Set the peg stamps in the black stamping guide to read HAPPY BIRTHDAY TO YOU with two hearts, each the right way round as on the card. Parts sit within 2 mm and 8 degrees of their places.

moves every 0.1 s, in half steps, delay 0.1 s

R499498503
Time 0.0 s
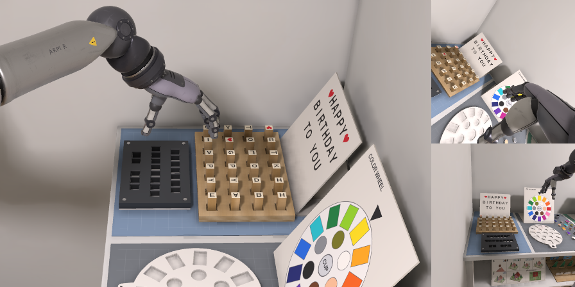C536 R494658474500600500598500517081t513490603i518589604m503590605r489590602e419614415

B501498504
B502493515
B504487530
B506480544
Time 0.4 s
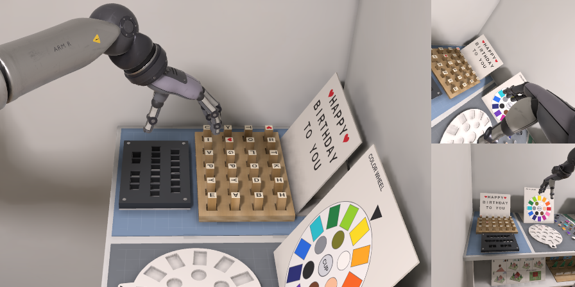C536 R496658478500600500598500522081t513490603i518589604m503590605r489590602e424614415

B509475555
B510471564
B511469570
B512468573
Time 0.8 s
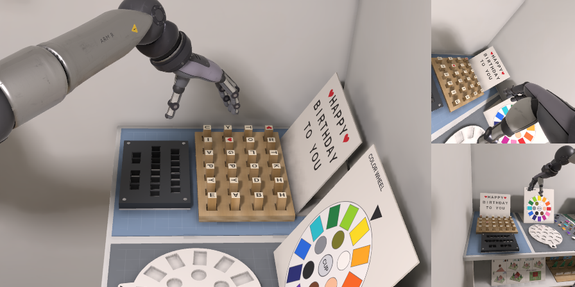C536 R504658493500600500592500540081t513490603i518589604m503590605r489590602e444614418

B512468572
B511470568
B509473560
B507478550
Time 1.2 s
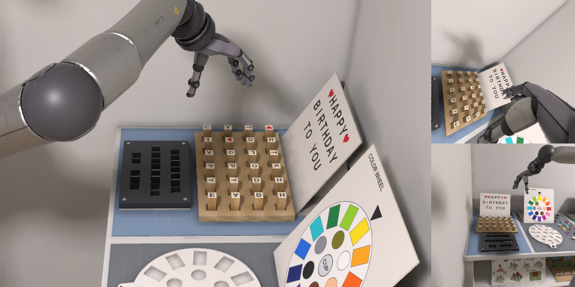C536 R509658511500600500582500558081t513490603i518589604m503590605r489590602e466614425

B506483538
B504490523
B501496509
hold
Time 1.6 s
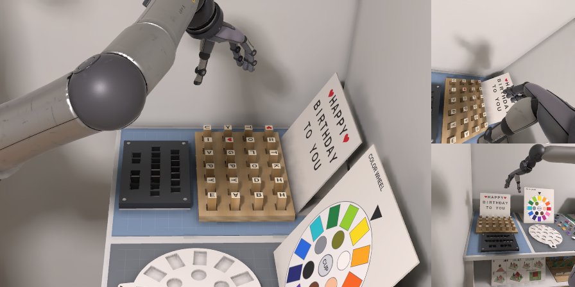C536 R511658518500600500577500564081t513490603i518589604m503590605r489590602e474614430

hold
hold
hold
R500500500
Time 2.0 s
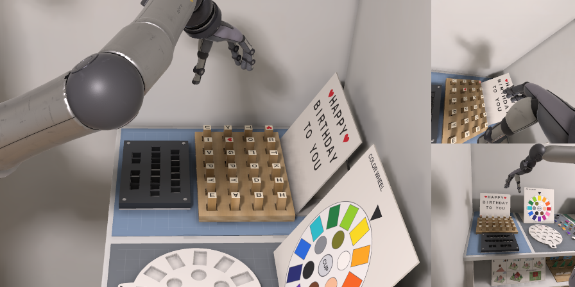C536 R510658518500600500577500564081t513490603i518589604m503590605r489590602e473614429

hold
hold
R498500501
R498508501e500510500
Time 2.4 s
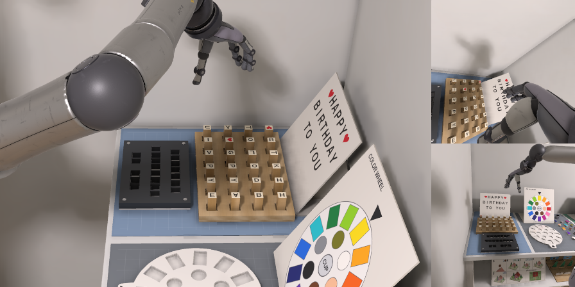C536 R510658518500600500577500564081t513490603i518589604m503590605r489590602e473614429

R498524501e500526500
R498542501e500542500
R498558501e502552499
R498560501e502554499
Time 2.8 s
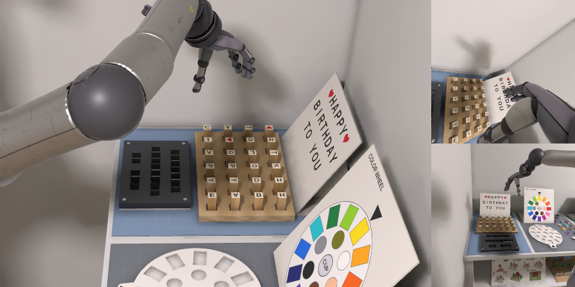C536 R510665518500600500577500564081t513490603i518589604m503590605r489590602e474620429

R498556501e502552499
R498550501e500550500
R496548501e500550500
R496548501e500550500
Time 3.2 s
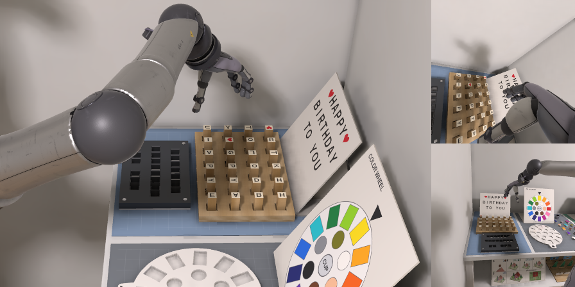C536 R510674517500600500577500564081t513490603i518589604m503590605r489590602e474629429

R499542503e500548500
R499528503e498542501
hold
hold
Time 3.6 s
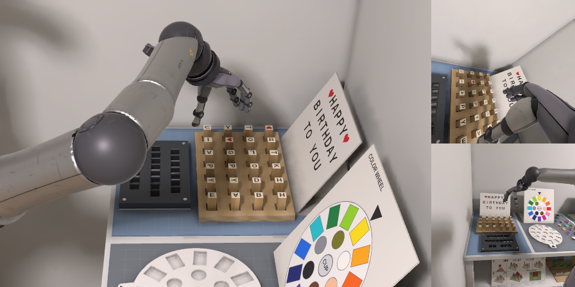C536 R510680518500600500577500564081t513490603i518589604m503590605r489590602e474636429

hold
hold
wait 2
Ri499500500m500494500r500499500
Ri497500500m500472495r500483501
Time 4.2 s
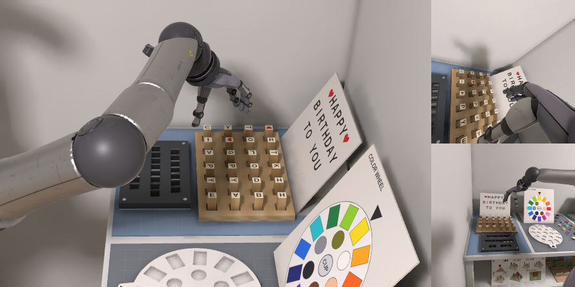C536 R510680518500600500577500564081t513490603i518589604m503590605r489590602e473636429

Ri496500500m501453477r501456489
Ri496500500m502456463r502446464
Rm502474466r502463455
Rr501486465
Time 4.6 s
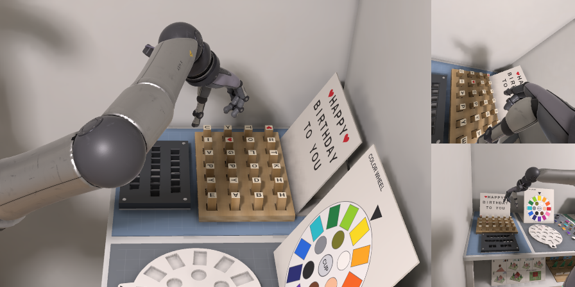C536 R510680518500600500577500564062t513490603i514589604m505540578r491539582e473636429

Rm500498493
Rm500499495r500500495
Rt500504501i500496501m500500496
R498500505500498500500t500512501i500488501
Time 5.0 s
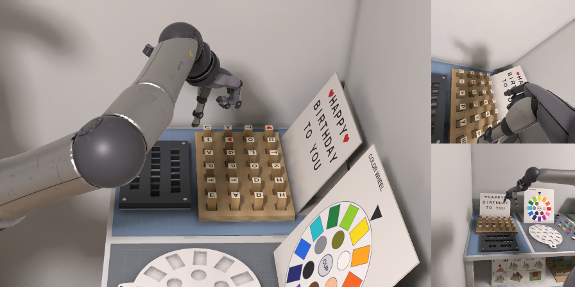C536 R510680518500600500577500564060t513489603i513587604m505536564r491534557e473636429

R498504512500494500500i500488501r500500499
R495508521500486500500t500513500i500491499
R495512532500480500500t500511500i500492499
R495518543500474500500t500513500i500490500
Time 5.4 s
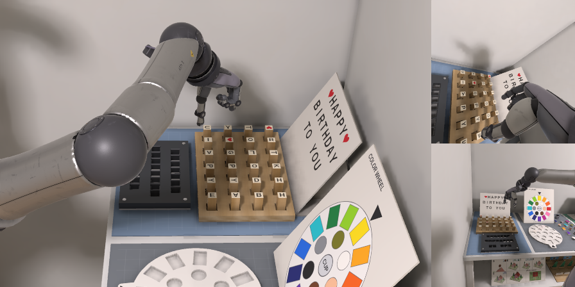C536 R510681520500600500574500567039t513503604i513574605m505537562r491534556e474636431

R495522552500470500500t500513500i500488500
R493530559500464500500t500511500i500489500
R493534563500462500500t500508500i500495500
R492542568502458499500t500502500i500496500
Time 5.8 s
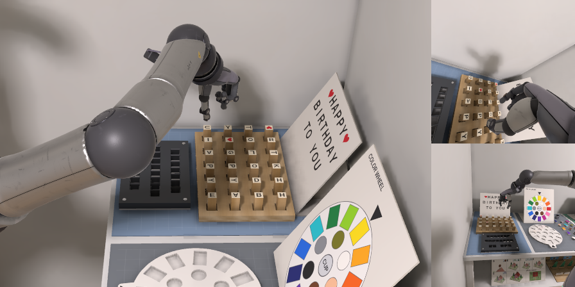C536 R509685529499600500560501580019t513517605i513561605m505536562r491534555e478638438

R494546571502456499500i500499500
R493552574502456499500t500503499i500494499m500500499r500500499
R493554574502456499500t500502500i500499500m500500501r501500500
R492558572500456500500t500504499i500496499m500500499r500500499
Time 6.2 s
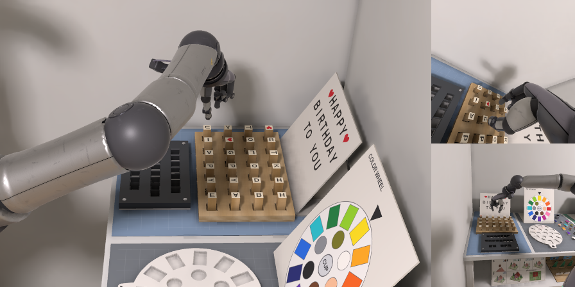C536 R508694541500600500537500593014t513520604i513557605m505536562r491534555e482643449

R492558568500458500500t500499500i500501500m500500501r500500501
R493558563502460499500t500499500
R493556559502464499500
R494550550502468499500
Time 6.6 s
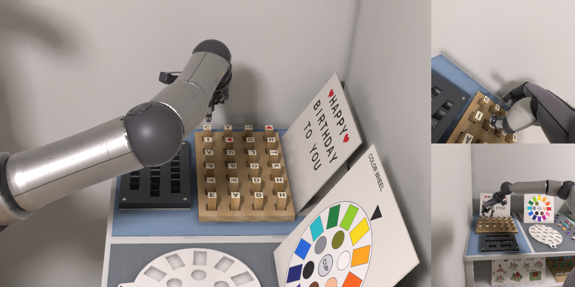C536 R507704553500600500513500599014t513521604i513557605m505536563r492534556e485652460

R495544543502474499500
R495532532502480499500
R495522521499488498500
R496510512499494498500
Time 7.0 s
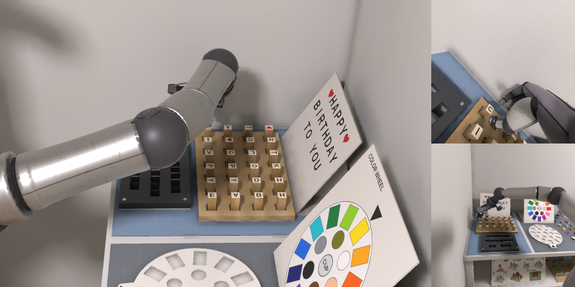C536 R507712560500600500497500600014t513520604i513558605m505536563r492534556e486658467

hold
hold
hold
hold
hold
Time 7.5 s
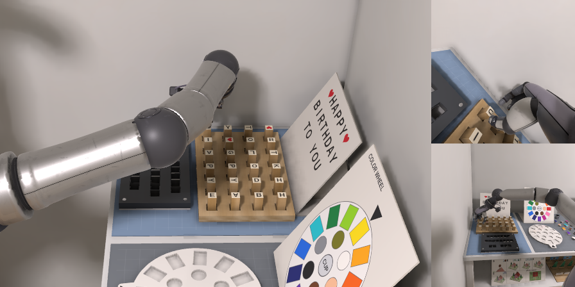C536 R507713561500600500496500600014t513520604i513558605m505536563r492534556e486659468

R496498500
R496496500
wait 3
R498512501500498500500e504514499
R498524501e505520502
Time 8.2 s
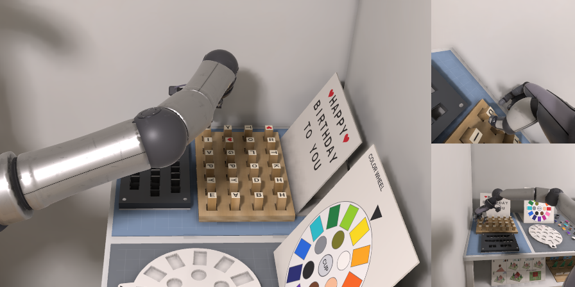C536 R506712561500600500496500600014t513520604i513558605m505536563r492534556e486659468

R498536501
R498534501t500503500i500498500
R496528500m500500499r500500499
R496520500
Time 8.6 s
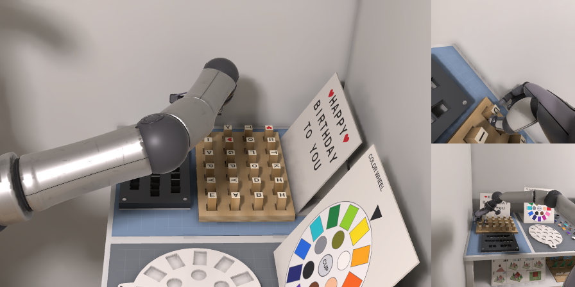C536 R507718561500600500495500600013t513521604i513557605m505536563r492534556e487662469

Rt500504500i500496500
hold
Rt500503500i500496500m500500501
Rt500503500i500496500
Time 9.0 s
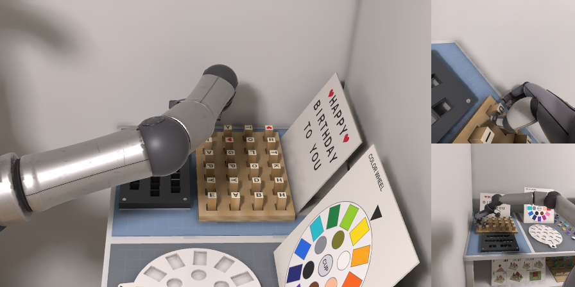C536 R506720561500600500495500600007t513525604i513554605m505536562r492534555e487663469

Rt500503500i500496500
Rt500501500i500499500
Rt500505498i500495498m500500498r500500499
R498496501m500500497r500500497
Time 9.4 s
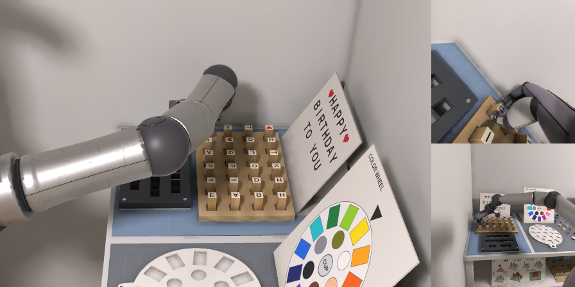C536 R506720561500600500495500600006t513526605i513552606m505536563r492534555e487663469

R498484501t500507498i501494498
R498468501t500506499m500500497
R498450501m500500497r500500498
R495436498
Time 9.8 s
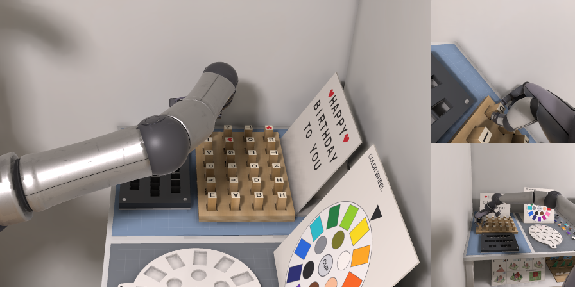C536 R506717561500600500495500600005t513527604i513551605m505536559r492534552e486661468

R487438488
R475448473m500500498r500501499
R456468448e504474434
R437482428
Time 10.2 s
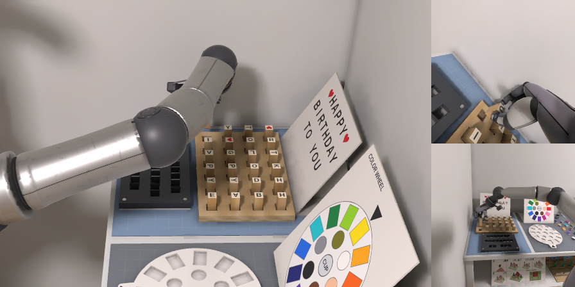C536 R504708558500600500495500600005t513527604i513551605m505537557r492534550e486655463

R420494407
R409498394
R401500386
R401500384e480496379
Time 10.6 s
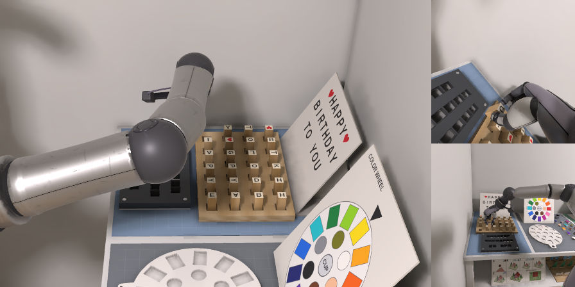C536 R491706542501600500495500600005t513527604i513551605m505537556r492535550e485650443

R406502393e479510386
R415504404
R435506427
R452504450
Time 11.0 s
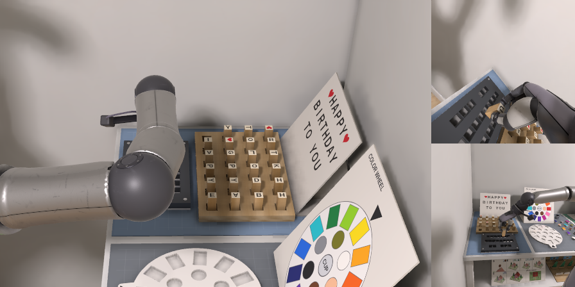C536 R476707524501600501495499600005t513527604i513551605m505537556r492535550e481652426

R474504472
hold
hold
hold
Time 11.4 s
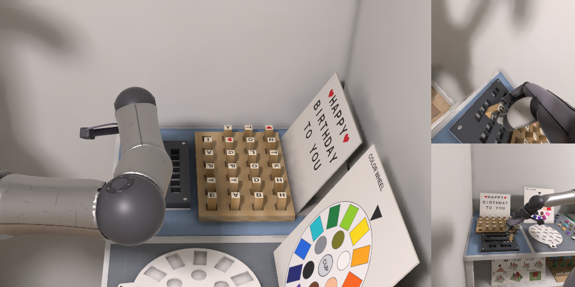C536 R471708519500600500495500600005t513527604i513551605m505537556r492535550e480654422

hold
hold
Rt501506499r500500499
R499500503
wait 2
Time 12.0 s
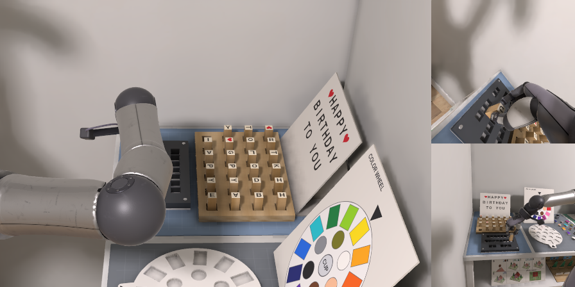C536 R471708519500600500495500600005t513527605i513551605m505537556r492535549e480654422

hold
R498508501497502499500
R498520501497504499500
R498534501496506500500
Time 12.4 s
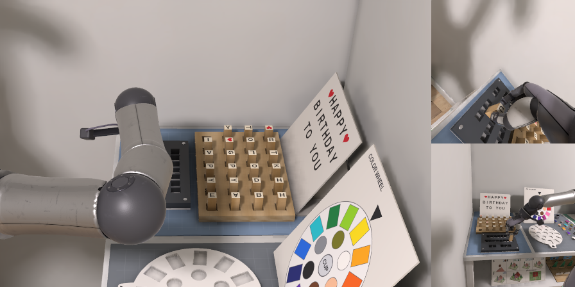C536 R471709519500600499496501600005t513527605i513551605m505537556r492535549e480654423

R499544503
R499540503
R498532501
R498524501
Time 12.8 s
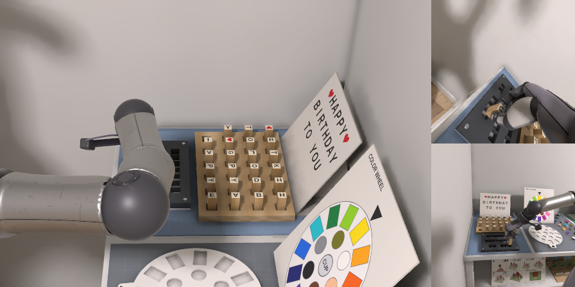C536 R471716519500600497498503600005t513527605i513551605m505537556r492535549e481654425

R498518501
R498516501
R500516500
R500514500
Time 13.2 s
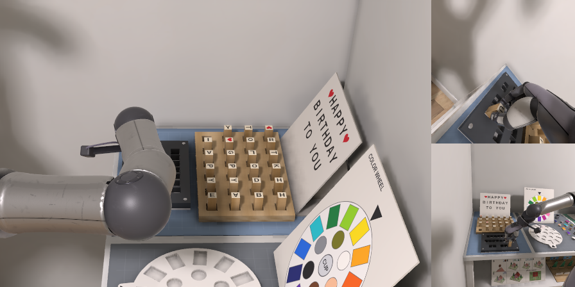C536 R471719519500600498498502600005t513527605i513551605m505537556r492535549e482655425

R498510501t502507498i500495499
R499506503
hold
hold
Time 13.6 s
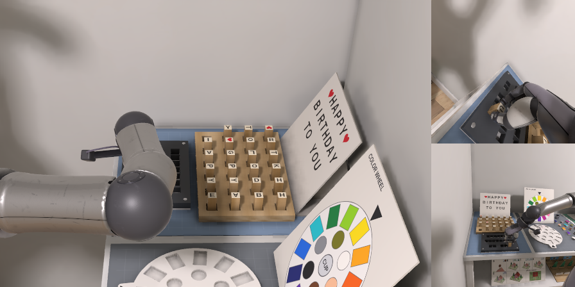C536 R471721519500600498498502600004t514527604i513552605m505536556r492535549e482655426

R498500501
hold
hold
R498498501t500503499i500497499
Rt500499500i500499500
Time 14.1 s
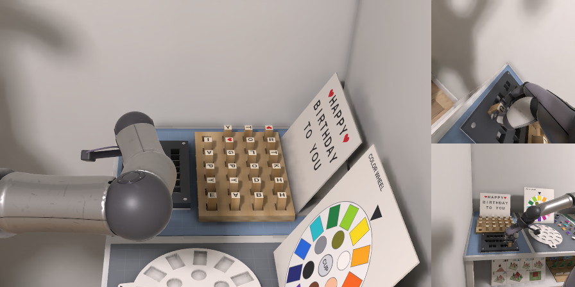C536 R471721519500600498498502600004t514527604i513552605m505536556r492535549e482655426

Rt500498500i500502500
R499496503t500497500i500503500
R498484501i500503500
R498468501t500498500
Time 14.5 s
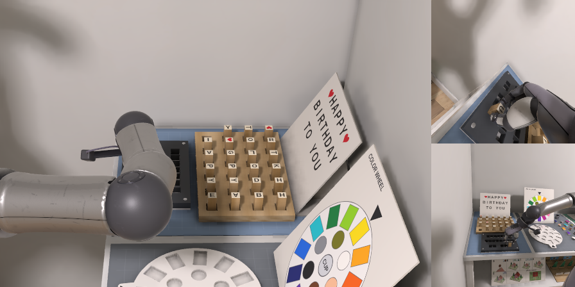C536 R471720519500600498498502600009t513524605i513555605m505536556r492535549e482655426

R501452502m500500502r500499503e494496490
R503446503500504500500t500497500i500503500m500501503r500499504
R515456511500516500500m500500504r500499505
R528472521500530500500m500501503
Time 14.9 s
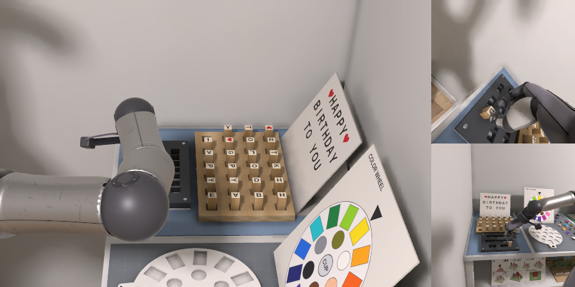C536 R472712519500600498501502600013t513522605i513557606m505537558r492534553e481653424

R549488537500548500500m500500502r500500502
R567496549500564500500t500499500m500500502
R583498558502580499500r500500501e508464574
R594500564502590499500m500500502e507466590
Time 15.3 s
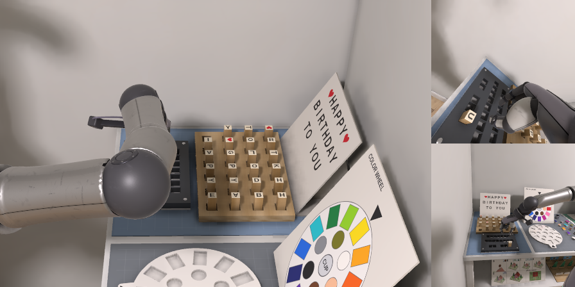C536 R483711526499600497535503594014t513521605i513558606m505537561r492534555e482647433

R602498569503598497500e504470608
R605500575503602497500e499474623
R602498574503602497500e494484631
R599500571503598497500e490498633
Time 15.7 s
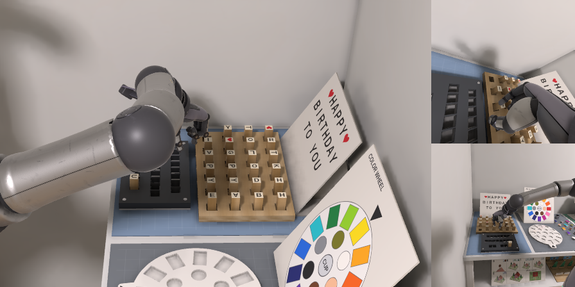C536 R501711539498600499581502558014t513520605i513558606m505537562r492534555e482643453

R589506562501588497500e487512625
R575510554500576496500e485524614
R555512541499556496500
R537510528501540497500
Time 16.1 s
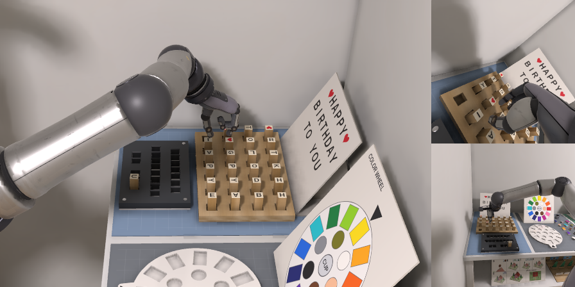C536 R515712548499600500599501515014t513520605i513558606m505537562r492534555e480646473

R518506514
R509502505
R501500502499502498500
hold
